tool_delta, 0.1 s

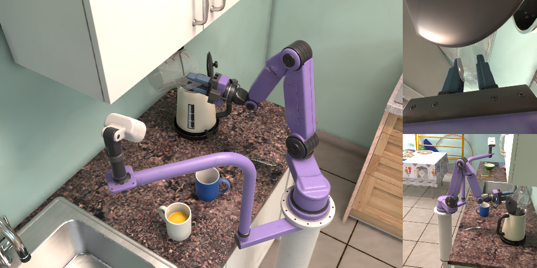R -41 840 1135, -94 -15 31, -15 99 0, 26. Camera 2039, -1 69 72, 100 1 0

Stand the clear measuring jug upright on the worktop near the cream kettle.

R501498500503500503474
